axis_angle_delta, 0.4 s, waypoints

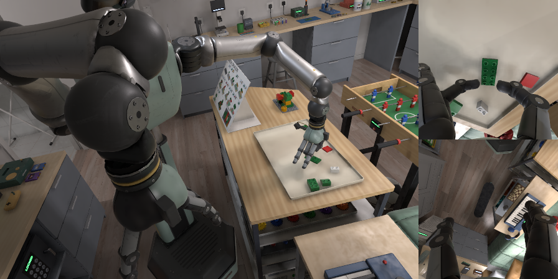R 632 -263 1284, 0 0 -100, 0 100 0, 126, tips 0 -75 145, 23 74 147, 0 74 147, -23 74 147. L 482 489 840, 0 -1 -100, 7 100 -1, 27, tips 0 23 129, 23 -101 130, 0 -22 130, -23 -102 129. Base. Camera 870 -324 1631, -65 47 -60, 68 71 -17

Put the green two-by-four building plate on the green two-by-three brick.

right position: 0.0 0.0 0.0; rotation: 0.54 -0.84 -0.03 0.1
left position: -0.1 -0.2 -2.7; gripper: 2.7; thumb: 0.0 0.0 0.0; index: 0.0 -0.2 -0.2; middle: 0.0 0.0 0.0; ring: 0.0 0.0 0.0
base: 0.0 0.0 0.0
